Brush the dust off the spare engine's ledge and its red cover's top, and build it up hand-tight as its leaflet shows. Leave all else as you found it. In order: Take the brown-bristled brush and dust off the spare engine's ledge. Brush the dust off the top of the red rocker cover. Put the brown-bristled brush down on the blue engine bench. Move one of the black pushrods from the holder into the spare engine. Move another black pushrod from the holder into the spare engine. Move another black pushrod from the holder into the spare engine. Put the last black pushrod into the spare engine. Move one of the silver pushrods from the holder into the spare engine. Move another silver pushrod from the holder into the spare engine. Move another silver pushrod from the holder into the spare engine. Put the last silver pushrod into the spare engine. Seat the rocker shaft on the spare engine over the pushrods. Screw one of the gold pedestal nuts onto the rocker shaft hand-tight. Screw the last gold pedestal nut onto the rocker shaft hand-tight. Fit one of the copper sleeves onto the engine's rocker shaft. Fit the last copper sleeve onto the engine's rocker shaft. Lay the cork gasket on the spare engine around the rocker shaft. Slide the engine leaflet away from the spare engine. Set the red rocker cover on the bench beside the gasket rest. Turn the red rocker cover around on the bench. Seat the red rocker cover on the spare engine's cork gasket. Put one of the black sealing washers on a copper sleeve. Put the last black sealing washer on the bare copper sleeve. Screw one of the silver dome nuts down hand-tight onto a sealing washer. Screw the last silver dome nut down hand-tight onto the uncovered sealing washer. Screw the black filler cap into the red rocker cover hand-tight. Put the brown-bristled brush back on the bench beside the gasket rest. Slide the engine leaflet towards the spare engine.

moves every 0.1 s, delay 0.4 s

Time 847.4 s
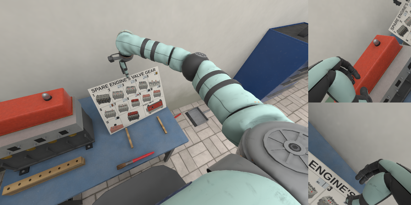C551 R466599378509598482457520588036t512515604i518564605m504564605e538553330 L383570280500600501524500403012t515478590i514444592m505463562e379581209 E474547

R510462480
R509467482
R507475486
R505484491
hold
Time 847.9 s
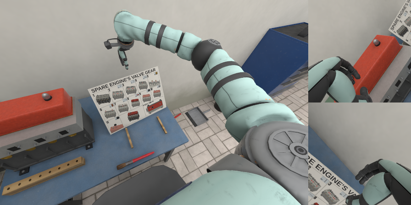C551 R469581371509598482457520588036t512515604i518564605m504564605e545543332 L383570280500600501524500403012t515478590i514444592m505463562e379581209 E474547

R502497499
hold
hold
R501499499
hold
